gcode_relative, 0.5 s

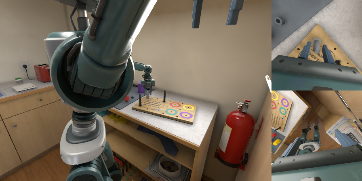R 360 -209 1374, 0 0 -100, 0 -100 0, 110. L 433 423 901, 1 0 -100, 98 -22 1, 38. Base. Camera 53 -533 1341, 26 89 -37, 96 -29 -2

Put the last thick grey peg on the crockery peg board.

T2 G91 G1 X-6.7 Y3.0 Z39.8
